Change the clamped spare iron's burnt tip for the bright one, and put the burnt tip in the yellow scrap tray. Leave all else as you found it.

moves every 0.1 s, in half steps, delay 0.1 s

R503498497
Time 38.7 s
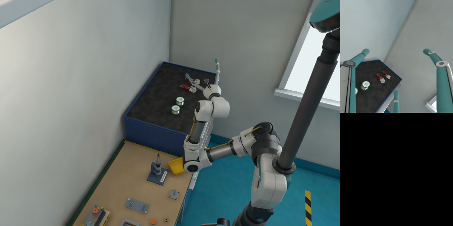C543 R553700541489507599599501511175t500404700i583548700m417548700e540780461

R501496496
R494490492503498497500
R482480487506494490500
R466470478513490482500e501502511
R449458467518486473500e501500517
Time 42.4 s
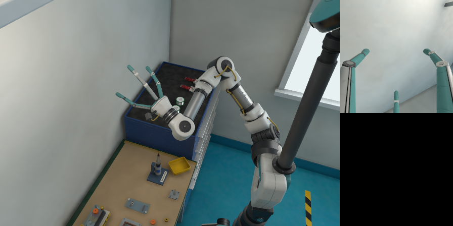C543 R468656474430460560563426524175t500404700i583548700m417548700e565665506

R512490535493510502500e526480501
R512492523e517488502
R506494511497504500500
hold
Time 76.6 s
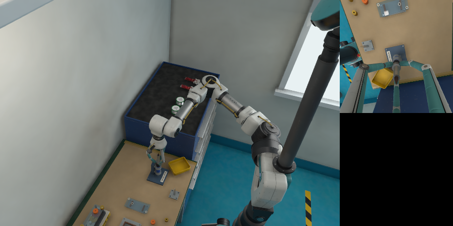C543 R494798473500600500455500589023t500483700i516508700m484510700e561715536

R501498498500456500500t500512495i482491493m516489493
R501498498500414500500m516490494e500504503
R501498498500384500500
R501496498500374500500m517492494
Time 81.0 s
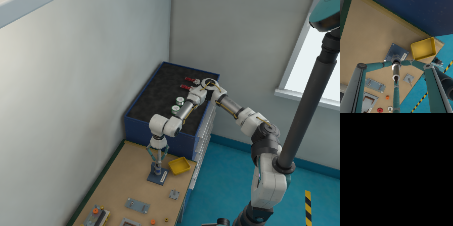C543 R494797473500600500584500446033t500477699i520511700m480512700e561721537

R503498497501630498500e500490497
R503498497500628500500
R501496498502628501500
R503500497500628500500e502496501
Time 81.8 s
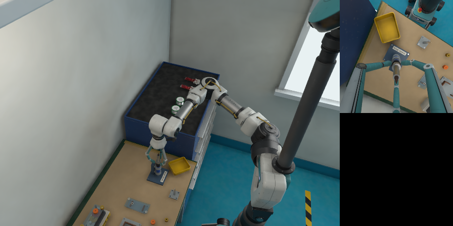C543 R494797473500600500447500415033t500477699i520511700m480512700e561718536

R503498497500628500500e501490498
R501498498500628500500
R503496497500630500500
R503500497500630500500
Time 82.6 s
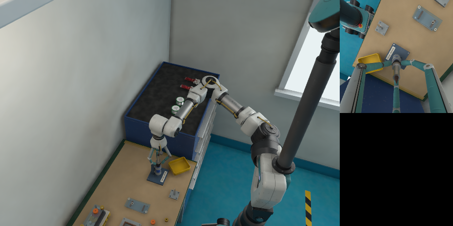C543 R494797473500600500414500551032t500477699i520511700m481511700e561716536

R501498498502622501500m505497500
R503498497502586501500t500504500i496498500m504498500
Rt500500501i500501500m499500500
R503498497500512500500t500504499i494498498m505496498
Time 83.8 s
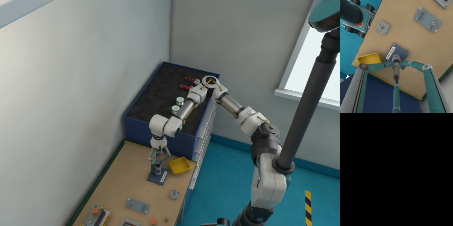C543 R494797473500600500401500512022t500483699i515509699m485509699e561716536

R501496498500370500500
R503498497500372500500
R503496497500372500500e500510503
R503496497500370500500
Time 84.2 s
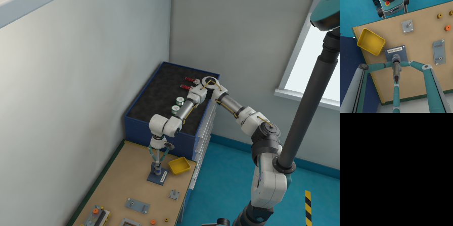C543 R494797473500600500421500439022t500483699i515509699m485509699e561718536

R503496497500370500500e498502499
R501496498500370500500
R503496497500370500500
R503496497500370500500
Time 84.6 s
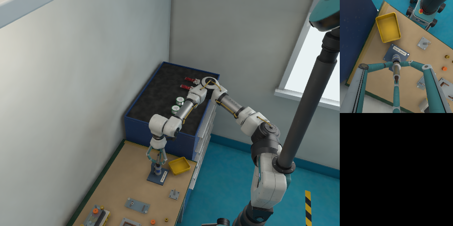C543 R494797473500600500487500401022t500483699i515509699m485509699e561719537

R501496498500372500500t500507498i490492496e500508503
R503496497500372500500
R503494497500372500500e500500500
R501494498500370500500
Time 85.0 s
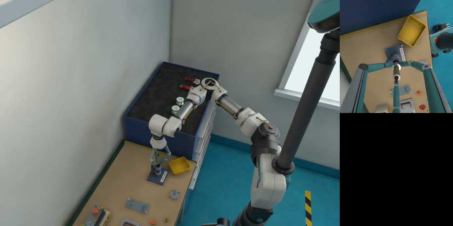C543 R494797473501600500560499420022t500482699i515508699m485509699e561720537

R501494498502370501500
R501494498500370503500i489492496m513494496
R501494498500370500500t500509497i487491495m515494495e502504501
R501494498500370500500t500507498i490493496m512495496
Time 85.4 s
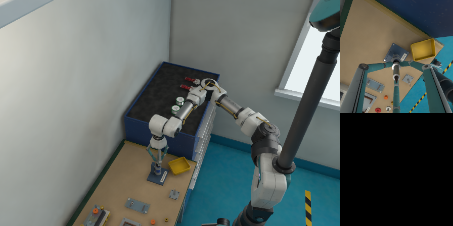C543 R494797473500600500599500485022t500483699i515508699m485509699e561721537

R501494498500372500500i489492496m513494495
R501494498499372502500t500509498i487491496m515493495
R501496498500378500500t500510497i485492494m515492494e502508504
R501498498500414500500t500511497i483492494m515491494
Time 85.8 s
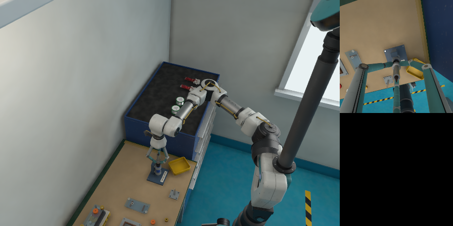C543 R494797473500600500582500558021t500482699i516507699m486509699e561722537

R503496497500454500500
R503496497t500509497i486493495m513492495
Rt500507498i489494496m511494496
hold
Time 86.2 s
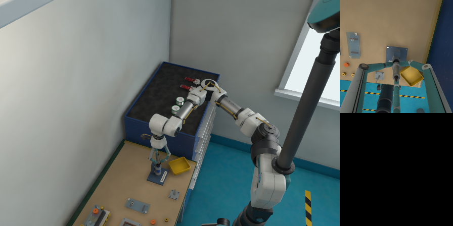C543 R494796473500600500568500573021t500482699i515508699m486509699e561722537

hold
R501488498
R501474498
R501448498
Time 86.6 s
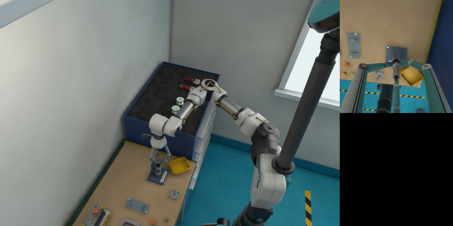C543 R494795473500600500569500573021t500482699i516508699m486509699e561722537

R503428497e504468498
R501414496e504456495
R501412496i487494496m511493496
R501416496t500509497i485493495m512492495
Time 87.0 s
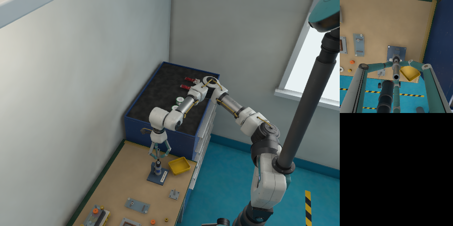C543 R494782473500600500569500573021t500482699i516508699m486509699e561715536

R501424493t500510497i484493494m514491495
R500446482t500511497i484492494m515490494
R499470462501502498500
R496504438501506498500
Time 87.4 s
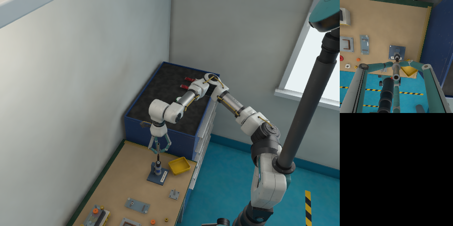C543 R494772471500600500569500573021t500483699i515508699m486509699e560711534

R493532417500510500500e457504461
R492562408500512500500
R493582407500516500500t500509497i486493495m513492495
R494598415500516500500t500507498i489494496m511494496
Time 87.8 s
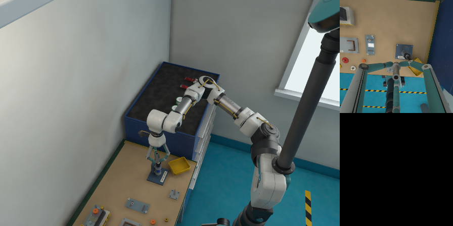C543 R493781456501600500574499568021t500483699i515508699m486509699e551713526

R496608425500518503500
R497616436500518503500e467556468
R498620448499518502500t500507498e471556469
R498624459499516502500
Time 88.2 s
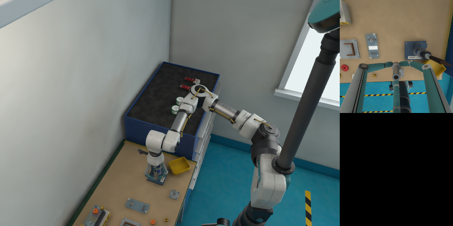C543 R492801445500600501581499559021t500482699i515508699m486509699e544722519

R499624470499514502500t500509497i486493495m513492495
R500614482t500508498i488494496m511493496
R502598489500506500500t500507498m510493496
R502572494m511493496
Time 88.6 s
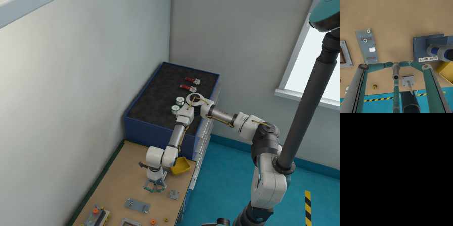C543 R491822441500600500584499554021t500482699i515508699m486509699e542733516

R501548496
R501528498
R501520498
hold
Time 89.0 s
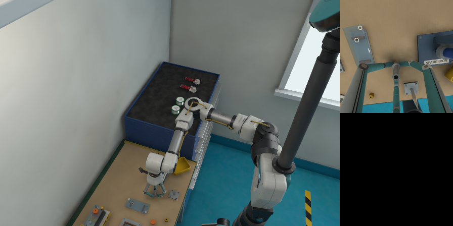C543 R491829441501600500585499553021t500482699i515508699m486508699e541737515

hold
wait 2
Rt500504499i494497498m505497498
R501496498t500501500i500500501m500500501
Rt500499500i501500500m499500500
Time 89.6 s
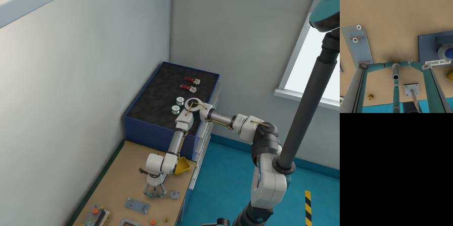C543 R491830441500600500585499553022t500482699i515508699m485509699e541738515

Rt500498500i501501500m499501500
Rt500497500i502501499m499501499
Rt500497500m498501500
Rt500495500i506503500m494503500
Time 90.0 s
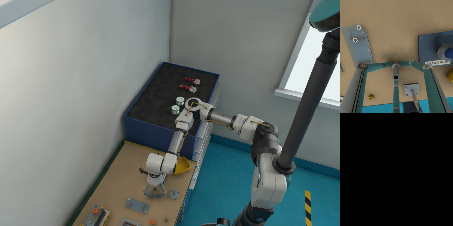C543 R491830441500600500585499553027t500479699i517509699m484510699e541738515

Rt500496500i505503500
Rt500497500i504503500
R501496498m498501500
R503486497t500499500
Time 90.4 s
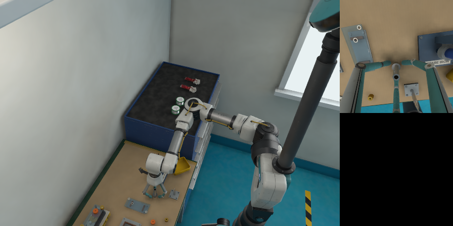C543 R491829441500600500585499553038t500474699i523512699m478513699e541738515

R503472497
R501448498e502468507
R501428498500500503500e503456508
R502406501500500506500
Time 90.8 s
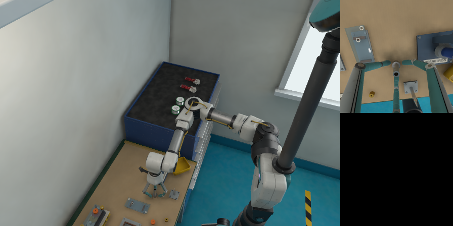C543 R491824441500600500585500553039t500474699i523513699m477513699e541733516

R506392502500502513500t500503500i498499500m502499500
R508386509499504523500t500505500i496498500m504498500
R511388515497506534500
R514388523497508543500t500505500i496498500m504498500
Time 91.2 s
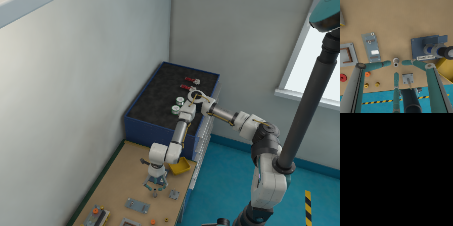C543 R491806442491600500585508552033t500477699i520512699m480512699e546724522

R515386529497510543500t500505500i497498500m504498500e560454562
R514382539495510536500i497498500m504498500e564450558
R512380547495510524500t500503499i497498499m503498499e566450555
R509380560496510507500t500507498i491495498m508495498
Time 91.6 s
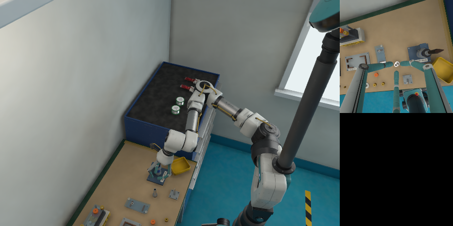C543 R492786448467594499583530547023t500483699i516509699m485509699e557715532

R505386571498512493500t500501500i499500500m501499500
R503406576498510477500t500503499i496498499m504497499
R503432579501510469500t500495502i504502502m496502502
R504470572500508463500t500497501m497502501
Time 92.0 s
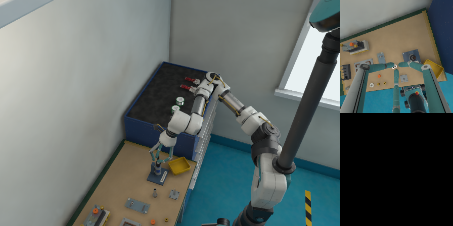C543 R493768461471596499587527541014t500487698i512507698m489506698e565708537

R502508562502506464500
R499556547500506466500t500499500
R498590533502506467500e478532494
R500602518501504477500
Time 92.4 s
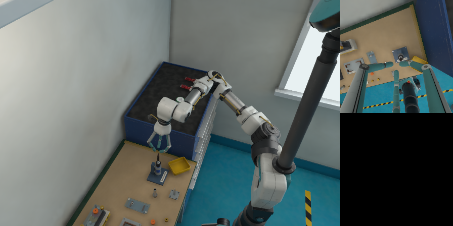C543 R494771471492600499593508537021t500483700i515508700m485509699e563711536

R500594506502502489500t500503500i497499500m502499500
R503570500t500505500i495498500m504497500
R503550497t500505500i495497500
R501524498t500505500i495497500m504498500
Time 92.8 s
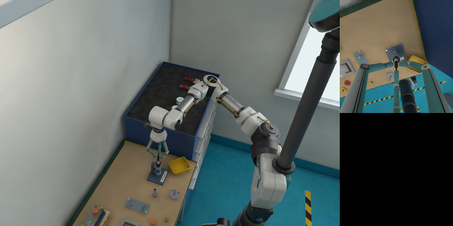C543 R495787473500600500593500536014t500486700i512507700m488507699e561716536

Rt500505500i495497500m504498500
Rt500505500i495497500m504498500
Rt500502499i497498499m502499499
Rt500506497i492495496m507496497
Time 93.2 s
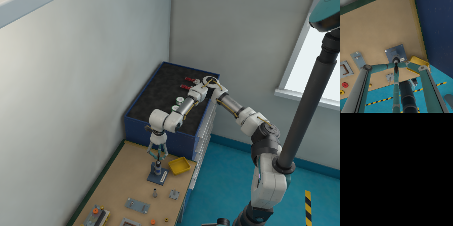C543 R494789473500600500593500536008t500490700i509505701m490506700e561717536

R503500497t500510495i487492493m512493494
Rt500511496i486492493m514492494
hold
hold
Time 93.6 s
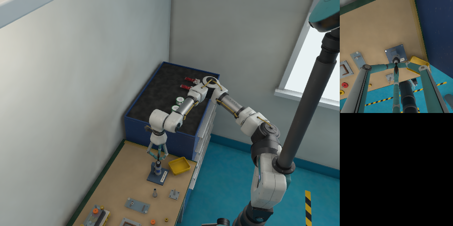C543 R494789473500600500593500536006t500490699i508505699m491505699e561717537

R503486497
R503472497
R500452497
R503438497
R503434497e504468498
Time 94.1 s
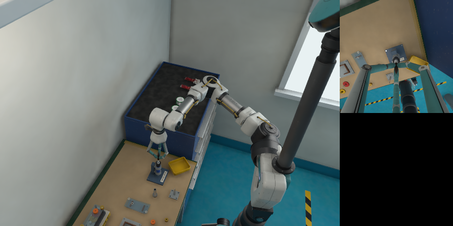C543 R494784473500600500593500536006t500490699i508505699m491505699e561715536

R508442499501500498500
R520464507504500498500t500507498i491494497m509495497
R538492514507498498500
R557526523517496499500
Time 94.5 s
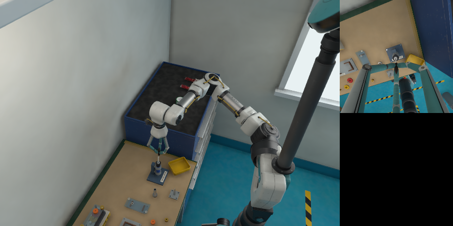C543 R496776474500600501593499536007t500490699i508505699m491505699e563711537

R573554529527496497500i490494496
R582578531535494496500
R584590531541494496500e502522507
R583598529544492495500t500509497i488493495m512494495e492528501
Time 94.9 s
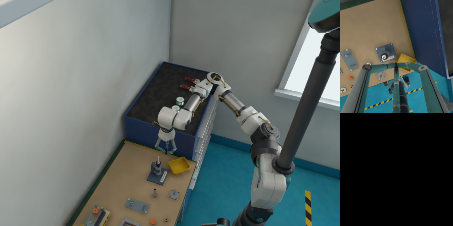C543 R509786481501599517592492538007t500490699i508505700m491505699e565714539

R580600527542494494500t500507498i491494496m510495496e479532490
R568600522536494495500e475532486
R555592519528496495500e476520485
R536570513518496497500i490494496e484510488
